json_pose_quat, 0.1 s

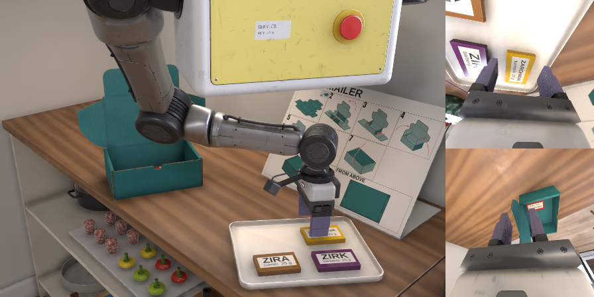R 552 -16 1049, 0 1 -100, -100 2 1, 34. L 113 -140 851, 0 0 -100, 99 -13 0, 74. Base. Camera -707 275 1402, 89 -23 -39, -25 -97 0
{"right": {"position": [0.552, -0.016, 1.049], "rotation": [0.001, -0.700, 0.714, 0.004], "gripper": 0.034}, "left": {"position": [0.113, -0.140, 0.851], "rotation": [0.002, 0.752, 0.659, -0.001], "gripper": 0.074}, "base": [0.000, 0.000, 0.000]}

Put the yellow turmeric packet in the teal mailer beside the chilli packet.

{"right": {"position": [0.551, -0.016, 1.049]}, "left": {"position": [0.115, -0.139, 0.827], "rotation": [0.004, 0.753, 0.659, -0.003], "gripper": 0.065}}
